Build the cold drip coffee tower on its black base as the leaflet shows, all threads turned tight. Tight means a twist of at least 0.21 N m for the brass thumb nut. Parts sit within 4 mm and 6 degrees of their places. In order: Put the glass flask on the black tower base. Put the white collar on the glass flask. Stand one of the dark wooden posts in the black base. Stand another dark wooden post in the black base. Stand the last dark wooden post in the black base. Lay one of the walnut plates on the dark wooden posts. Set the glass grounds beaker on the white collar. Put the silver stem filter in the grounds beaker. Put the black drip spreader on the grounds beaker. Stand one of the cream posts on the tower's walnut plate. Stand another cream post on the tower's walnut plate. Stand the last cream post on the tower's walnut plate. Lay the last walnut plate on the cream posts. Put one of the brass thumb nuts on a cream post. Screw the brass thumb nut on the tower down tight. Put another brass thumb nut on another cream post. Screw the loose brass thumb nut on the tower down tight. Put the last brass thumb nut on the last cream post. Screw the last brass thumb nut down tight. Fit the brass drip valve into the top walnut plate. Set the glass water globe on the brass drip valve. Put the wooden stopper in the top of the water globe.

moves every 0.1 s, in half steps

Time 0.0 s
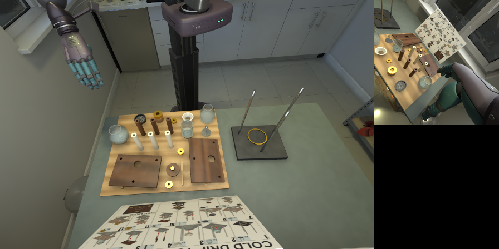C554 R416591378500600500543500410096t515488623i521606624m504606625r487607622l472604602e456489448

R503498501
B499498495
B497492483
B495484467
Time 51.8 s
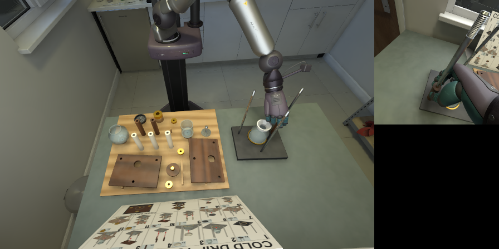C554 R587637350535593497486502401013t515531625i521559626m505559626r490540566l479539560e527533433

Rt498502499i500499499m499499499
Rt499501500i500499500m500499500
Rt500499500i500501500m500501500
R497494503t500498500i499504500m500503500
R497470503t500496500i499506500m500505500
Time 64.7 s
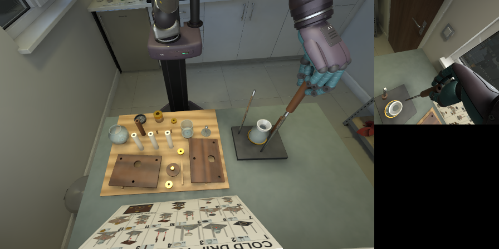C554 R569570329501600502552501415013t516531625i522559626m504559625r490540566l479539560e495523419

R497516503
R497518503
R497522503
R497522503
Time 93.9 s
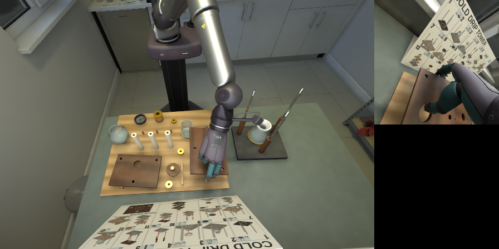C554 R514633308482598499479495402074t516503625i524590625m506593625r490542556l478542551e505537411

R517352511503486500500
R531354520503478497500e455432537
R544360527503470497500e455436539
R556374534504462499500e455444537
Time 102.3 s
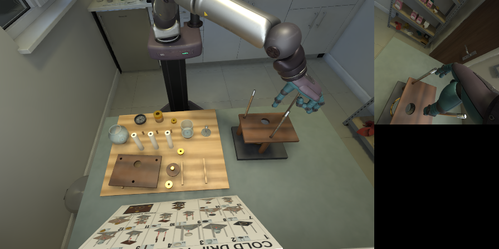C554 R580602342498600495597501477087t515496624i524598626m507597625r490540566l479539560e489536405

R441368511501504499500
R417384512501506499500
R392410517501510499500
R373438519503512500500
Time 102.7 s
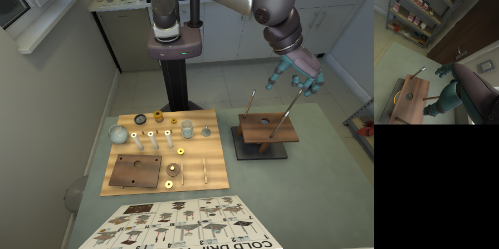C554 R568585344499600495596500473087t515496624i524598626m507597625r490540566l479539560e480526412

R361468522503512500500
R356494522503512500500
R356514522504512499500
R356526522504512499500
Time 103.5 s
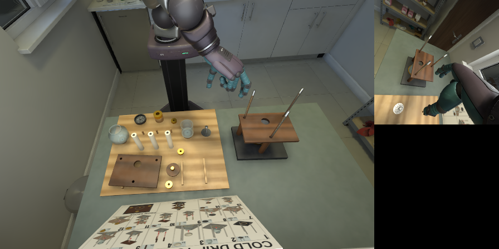C554 R523590350499600498592500460087t515496624i524598626m507597625r490540566l479539560e452513429

R363550521501510499500
R370562519503510500500
R383582518503510500500
R400600515503508500500
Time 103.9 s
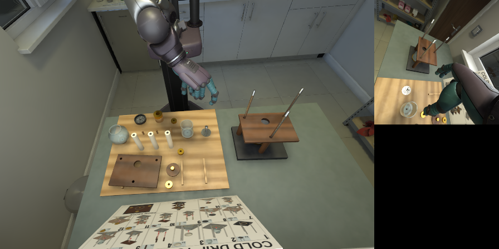C554 R503600353500600499589500455087t515496624i524598626m507597625r490540566l479539560e441514435

R419616512503506500500
R442628510
R463630508500504500500
R482624507
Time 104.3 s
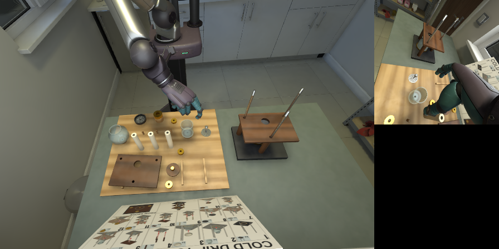C554 R494620354500600500588500453087t515496624i524598626m507597625r490540566l479539560e432521430

R493602504
R499576504
R500546503
R500524503
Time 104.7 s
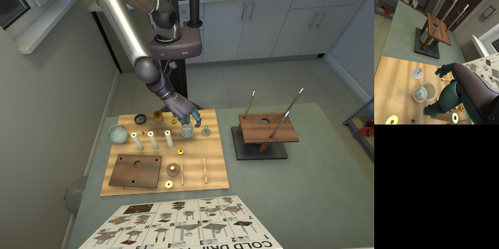C554 R493632354500600500588500452087t515496624i524598626m507597625r490540566l479539560e430527424

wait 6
R501498501
hold
hold
hold
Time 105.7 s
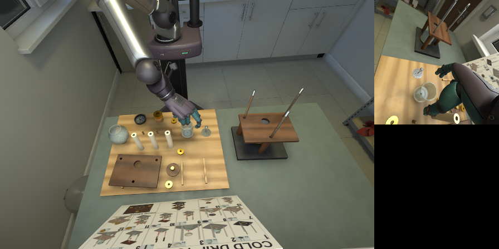C554 R493633354500600500588500452087t515496624i524598626m507597625r490540566l479539560e430528424

R500512500t500505500i500495500m500495500
R500526500
R500540500t500505500i500496500m500495500
R500544500t500505500i500496500m500495500
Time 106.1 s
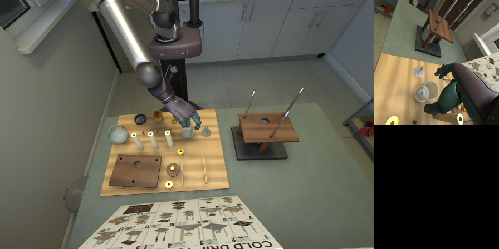C554 R493637354500600500588500452076t515501624i524592626m507592625r490540566l479539560e429530422

R500540503t500504500i500496500
R499530501t500506500
R500518503t500502500
Rt500507500i499496500m500495499r500500499l500500499
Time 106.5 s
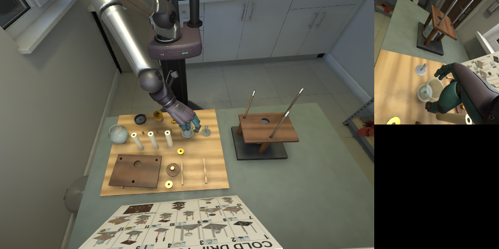C554 R493642354500600500588500452067t515506624i524589626m507589625r490540566l479539560e429533419

Rt500499500i500499500m500499500r500500501l501500500
Rm500501500r500500501l501500500
Rl500500501
Ri500501500
Rt500505500i500496500m500495500
Rt500505500
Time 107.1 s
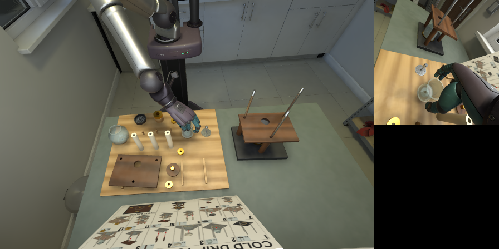C554 R494642354500600500588500452065t515507625i524587626m507587625r490540566l479539560e429534419

Ri500496500m500495500
Rt500504500i500495500m500495500
Rt500504500i500495500m500495500
Rt500504500i500495500m500495500
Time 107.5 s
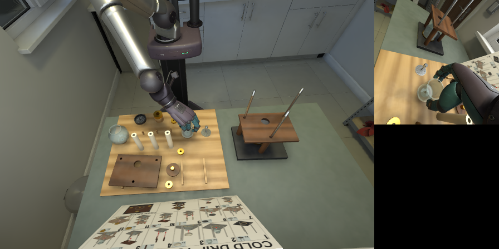C554 R494642354500600500588500452053t515512625i524581626m507580625r490540566l479539560e429534419

Rt500504500i500495500m500495500
Rt500499500i500495500m500498500
Rt500503500i500498500
Rt500512499i499496499m500495499r500500498l500500498
Rt501521497i499492499m500492498r500500497l501500497
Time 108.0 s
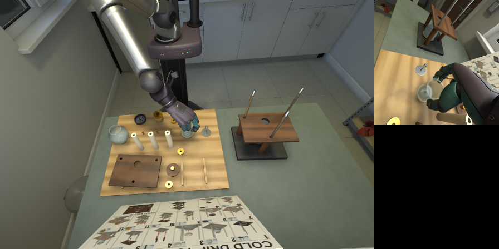C554 R494642354500600500588500452049t515513625i524577626m507577625r490540566l479539560e429534419

Rt501523496i499490498m499490497
R499490501t502523496i499488498m499488497r500500497l501501497
R499472501i499487498r500500497
R499448501m500488497r500500497l500500498
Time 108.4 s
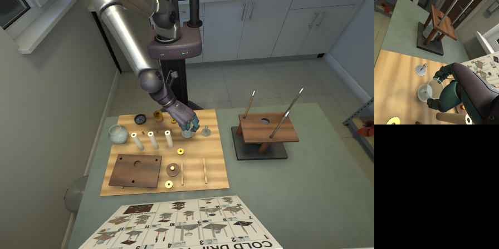C554 R493641354500600500588500452046t515515625i524576625m506576625r490540562l479540556e429533420

R500428503r500500497l500500498
R499424504
R500434503i498489498m500489497r500501497l500501498
R500454503
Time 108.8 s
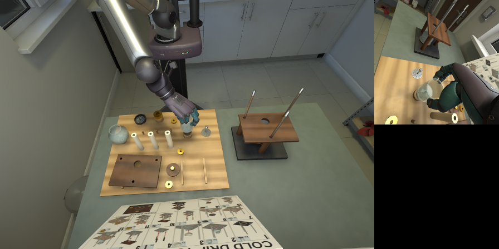C554 R493630354500600500588500452046t515515625i524576625m506576625r491540559l479540553e430527425

hold
Rr499501498l500501498
hold
hold
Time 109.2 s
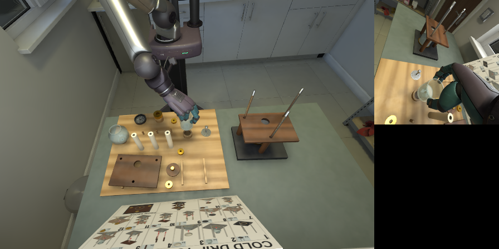C554 R493628354500600500588500452046t515515625i524576625m506576625r490542556l478542551e430525426

R500472503r500502499
R500444503
R504404501
R511378500500502500500
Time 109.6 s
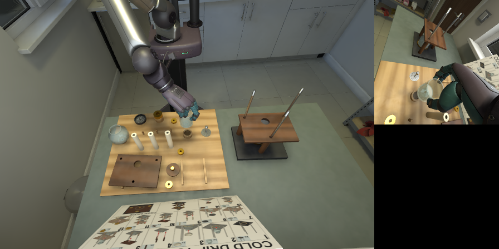C554 R493621354500600500588500452046t515515625i524576625m506576625r490543556l478542551e432522429

R527362499500504500500
R544360499500508500500
R565366495500512500500
R583376493500516500500
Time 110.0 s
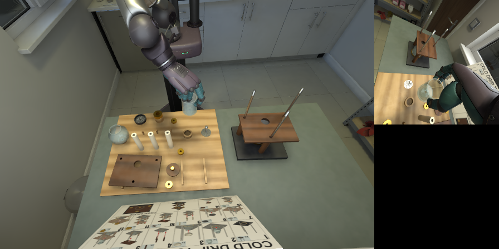C554 R499600353500600500586500449046t515515625i524576625m506576625r490543556l478542551e439513438

R600388490500520500500
R613400492500524500500
R620410491501524499500
R626416491500526500500
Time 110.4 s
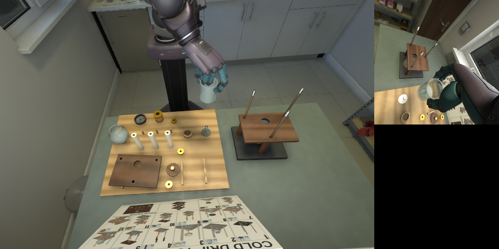C554 R516583351500600500580500439046t515515625i524576625m506576625r490543556l478542551e453507441

R629420488500526500500
R630422489499526499500
R633430489499526499500
R636442489499528499500
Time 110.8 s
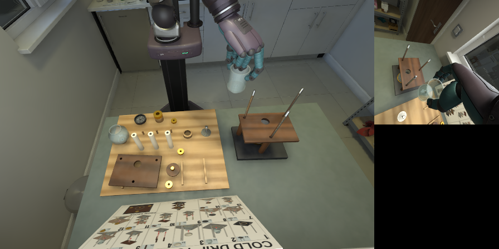C554 R537571349500600500570500429046t515515625i524576625m506576625r490543556l478542551e466506439

R637468488500528500500
R634496488500528500500
R622536489499524499500
R600570493499520499500
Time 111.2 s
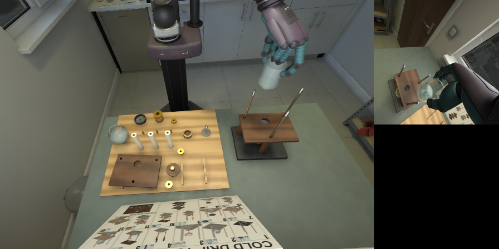C554 R558569346500600501559501419046t515515625i524576625m506576625r490543556l478542551e480509433

R572600496499516499500
R547616499
R525624500500506500500t501523495
R513626501e528530469
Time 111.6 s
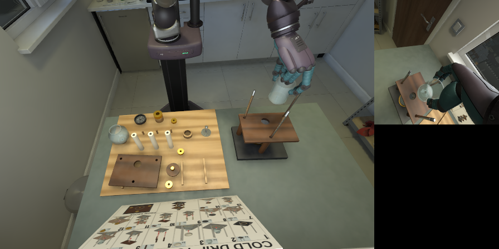C554 R568586345500600501553501415046t515515625i524576625m506576625r490543556l478542551e489514428

R504622501e524530470
R500612503e523528472
R499588504e520522480
R497562503e516516485
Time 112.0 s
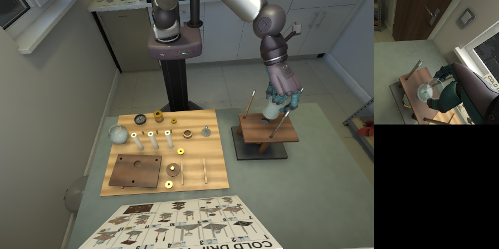C554 R569603345500600501553501415046t515515624i524576625m506576625r490543556l478542551e493518424

R497534503e510510490
Re506506494
hold
hold
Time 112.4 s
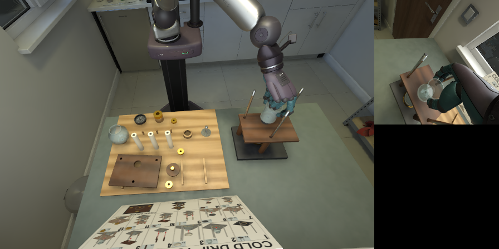C554 R569610345500600501553501415046t515515624i524576625m506576625r490543556l478542551e494519423

hold
hold
hold
hold
R496496501
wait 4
R497502503497500500500
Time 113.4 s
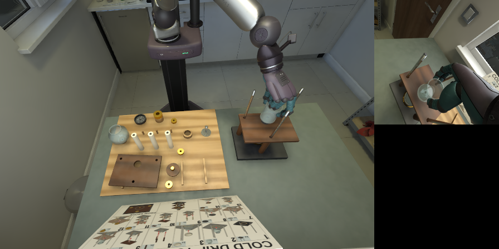C554 R569609345500600501553501415046t515515624i524576625m506576625r490543556l478542551e494519423

R497506503
R499510504
R499514504
R497518503
